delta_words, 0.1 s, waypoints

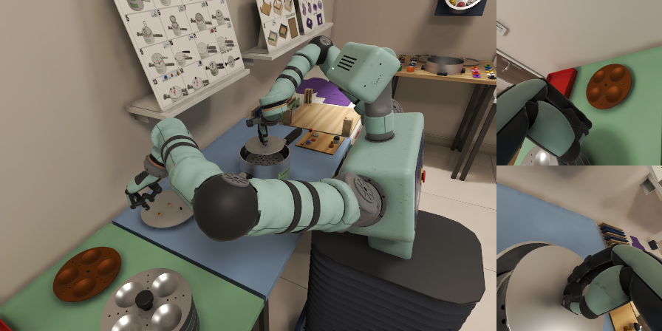R 30 508 905, 1 100 1, -16 -1 99, 14, tips 12 26 104, 20 52 105, 5 54 105. L -277 469 528, 0 100 0, 94 0 34, 0, tips 18 -37 68, 15 -40 104, 5 -37 63. Base. Camera 685, -3 56 83, 100 5 0

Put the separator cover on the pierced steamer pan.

R down 9 close 14t502512496i499494498m501494498 L right 0t500500500i500499500m500500500 B500499500
